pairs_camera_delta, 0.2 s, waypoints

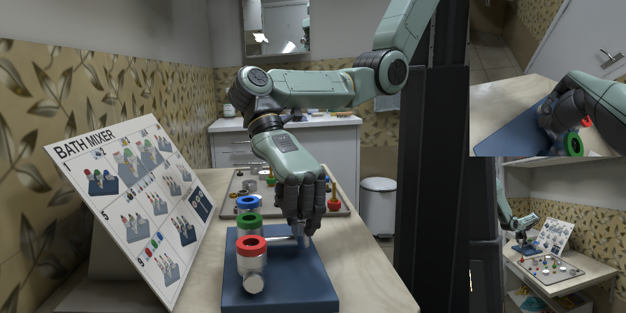R 116 115 577, 8 97 23, 42 18 -89, 14, tips 20 32 148, 20 78 150, 8 52 82, -13 48 73. Base. Camera 337, -7 -97 -23

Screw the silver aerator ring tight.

position x=+1 y=+0 z=+1 rotation rx=+1.6 ry=+19.3 rz=+5.0 grip=-14 thumb thumb_x=+3 thumb_y=+23 thumb_z=-7 index index_x=+3 index_y=-22 index_z=-7 middle middle_x=+0 middle_y=+0 middle_z=-4 ring ring_x=+0 ring_y=+1 ring_z=-3
